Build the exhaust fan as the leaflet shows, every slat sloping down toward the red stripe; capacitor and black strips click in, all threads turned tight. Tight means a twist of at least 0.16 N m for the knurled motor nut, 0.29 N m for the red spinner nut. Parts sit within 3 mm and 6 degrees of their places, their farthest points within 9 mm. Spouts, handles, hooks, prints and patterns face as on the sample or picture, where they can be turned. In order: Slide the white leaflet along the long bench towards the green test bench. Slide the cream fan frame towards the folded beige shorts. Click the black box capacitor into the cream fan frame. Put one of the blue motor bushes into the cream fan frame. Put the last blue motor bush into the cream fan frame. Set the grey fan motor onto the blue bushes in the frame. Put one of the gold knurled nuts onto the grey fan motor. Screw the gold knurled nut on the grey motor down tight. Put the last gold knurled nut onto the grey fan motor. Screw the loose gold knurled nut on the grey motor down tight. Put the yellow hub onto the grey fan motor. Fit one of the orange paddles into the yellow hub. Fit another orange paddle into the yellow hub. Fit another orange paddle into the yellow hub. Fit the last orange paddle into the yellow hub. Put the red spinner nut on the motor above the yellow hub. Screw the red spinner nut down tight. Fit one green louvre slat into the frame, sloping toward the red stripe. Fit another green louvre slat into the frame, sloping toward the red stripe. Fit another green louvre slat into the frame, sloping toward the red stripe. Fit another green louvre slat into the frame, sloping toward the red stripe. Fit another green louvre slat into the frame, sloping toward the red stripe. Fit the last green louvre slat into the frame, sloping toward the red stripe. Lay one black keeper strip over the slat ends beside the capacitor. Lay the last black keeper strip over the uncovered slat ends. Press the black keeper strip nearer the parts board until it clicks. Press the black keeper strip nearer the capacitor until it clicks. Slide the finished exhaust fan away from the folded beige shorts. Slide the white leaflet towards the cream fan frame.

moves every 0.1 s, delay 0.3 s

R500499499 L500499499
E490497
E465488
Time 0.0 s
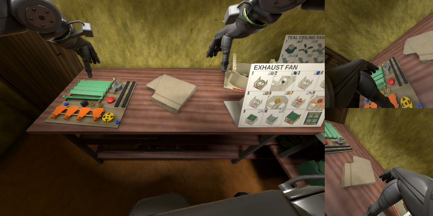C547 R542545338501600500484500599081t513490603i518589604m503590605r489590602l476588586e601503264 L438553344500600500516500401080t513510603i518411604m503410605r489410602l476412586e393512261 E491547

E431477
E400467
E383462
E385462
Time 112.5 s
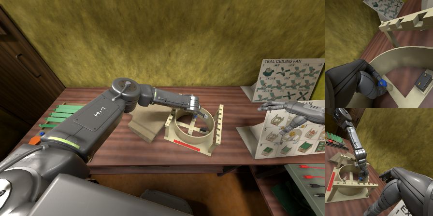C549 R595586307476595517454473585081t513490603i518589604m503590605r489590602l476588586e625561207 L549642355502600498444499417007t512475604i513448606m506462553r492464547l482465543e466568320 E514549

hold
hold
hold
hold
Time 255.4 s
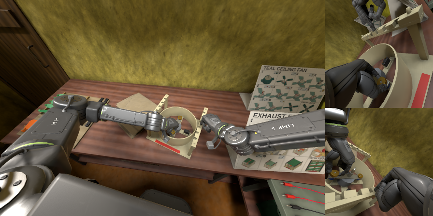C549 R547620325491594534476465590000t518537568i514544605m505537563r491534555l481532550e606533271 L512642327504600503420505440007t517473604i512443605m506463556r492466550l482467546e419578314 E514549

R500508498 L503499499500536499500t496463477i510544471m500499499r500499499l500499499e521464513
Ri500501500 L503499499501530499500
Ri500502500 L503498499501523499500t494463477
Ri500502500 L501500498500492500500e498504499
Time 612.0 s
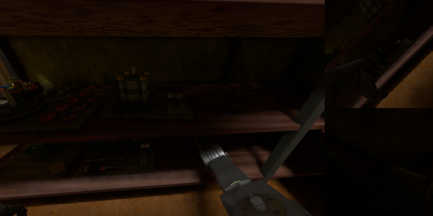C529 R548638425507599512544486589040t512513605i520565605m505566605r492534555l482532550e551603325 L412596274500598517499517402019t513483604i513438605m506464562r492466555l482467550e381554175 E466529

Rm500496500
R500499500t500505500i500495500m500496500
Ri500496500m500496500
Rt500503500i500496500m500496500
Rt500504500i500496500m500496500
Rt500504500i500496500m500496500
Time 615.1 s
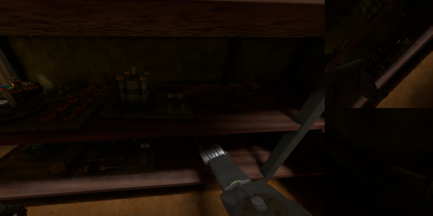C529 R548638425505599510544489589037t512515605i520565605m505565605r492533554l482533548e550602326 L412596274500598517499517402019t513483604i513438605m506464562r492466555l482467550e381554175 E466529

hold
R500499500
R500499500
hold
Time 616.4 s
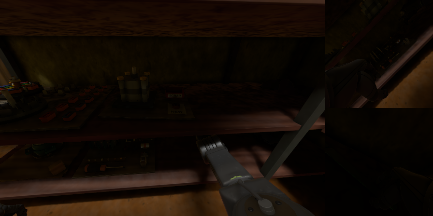C529 R549638427501600500540500592034t513517604i520564605m505564605r492534555l482533549e547594330 L412596274500598517499517402019t513483604i513438605m506464562r492466555l482467550e381554175 E466529

Rm500501500
Rm500501500
hold
hold
Rt500505500i500496500m500495500
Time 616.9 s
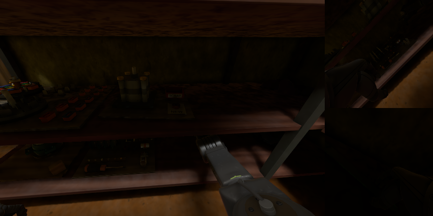C529 R549639427501600500539500592032t513518604i520563605m505562605r492534556l482533550e547593331 L412596274500598517499517402019t513483604i513438605m506464562r492466555l482467550e381554175 E466529

hold
R501500499i500495500m500495500
Rt500504500i500495500m500495500
Rm500495500
R500500500t500504500i500495500m500495500
Rt500499500i500495500m500501500
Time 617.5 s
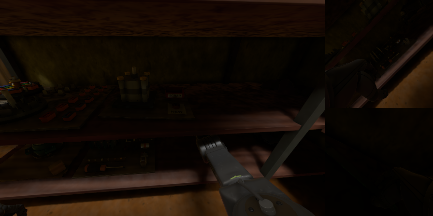C529 R549639427501600500539500592026t513520604i520559605m505558605r492534556l482533550e547593331 L412596274500598517499517402019t513483604i513438605m506464562r492466555l482467550e381554175 E466529

Rt500504499i500499499m500498499
Rt501511497i499497498m500495498r500500498l500500498
Rt501518495i499494498m499492497
Rt501517495i499492498m499492497r500500497l501500498
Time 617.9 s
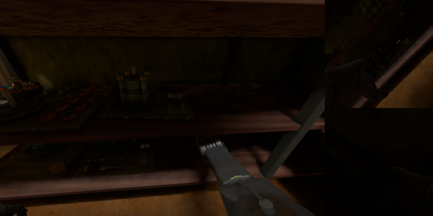C529 R550639428501600500539500592021t513521605i520554606m505555606r492534556l482533550e547593331 L412596274500598517499517402019t513483604i513438605m506464562r492466555l482467550e381554175 E466529

R500500499500501501500t501513496m499491496l501500498
Rt501506498i499495499m500496499r500500498
Ri499495499m500496499r500500498l500500498
R500499500500500500500t500505499m500496499r500500498l500500498
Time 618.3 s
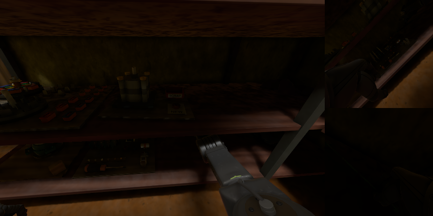C529 R549639427501600500539500592003t513534601i519550604m505549603r492534554l482533548e547593331 L412596274500598517499517402019t513483604i513438605m506464562r492466555l482467550e381554175 E466529

Rt500506498i500495498m500495498r500500498
Rt500507498i500494499m500495499r500500498l500500498
Rt501508497i500494498r499500498
Ri499494498m500495498l500501499
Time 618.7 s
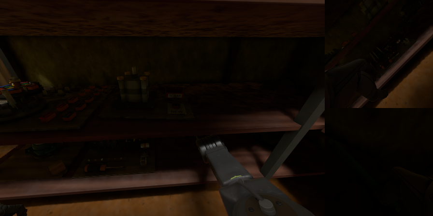C529 R549639427500600500540500592000t514536601i519548604m505547603r492534551l483533546e547593331 L412596274500598517499517402019t513483604i513438605m506464562r492466555l482467550e381554175 E466529

Rt501509497i499493498m500494498r500501498l500501499
hold
Rr500501499l500501499
Rt500511496i498493497m499493497r500501499
hold
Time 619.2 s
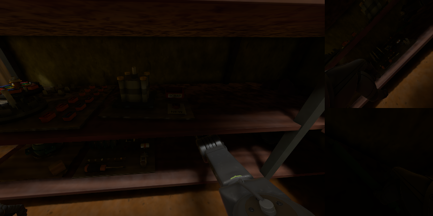C529 R549639428500600500540500592000t514536601i520547604m505546604r491534549l482534544e547593331 L412596274500598517499517402019t513483604i513438605m506464562r492466555l482467550e381554175 E466529

hold
R500496499502500499500
R500492498504500498500
R501487495507500497500
R501484491508500497500
R501485488508500497500
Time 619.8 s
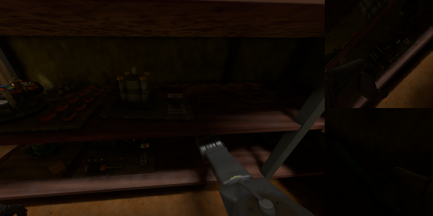C529 R549638427501600501540499592000t513536602i519547605m504546604r492535547l482535543e547593331 L412596274500598517499517402019t513483604i513438605m506464562r492466555l482467550e381554175 E466529

R501486488508500497500
R501491491
R500494495
hold
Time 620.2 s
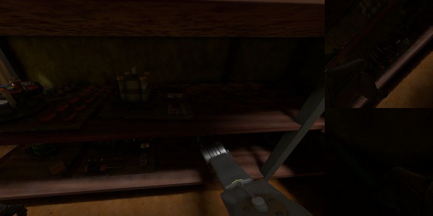C529 R549634425504599509540490591000t513536602i519547605m504546604r492535547l482535543e552600326 L412596274500598517499517402019t513483604i513438605m506464562r492466555l482467550e381554175 E466529

hold
R500499500
hold
hold
hold
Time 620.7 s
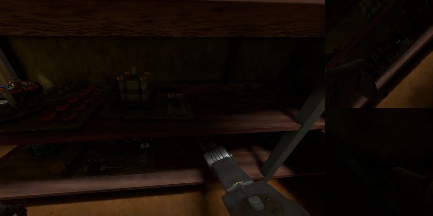C529 R550632423506599513540486591000t513536602i519547605m504546604r492535547l482535543e555604324 L412596274500598517499517402019t513483604i513438605m506464562r492466555l482467550e381554175 E466529

hold
B497502500
B492505500
B485509500
B478513500
Rm500492496r499501500 B472517500
B467520501
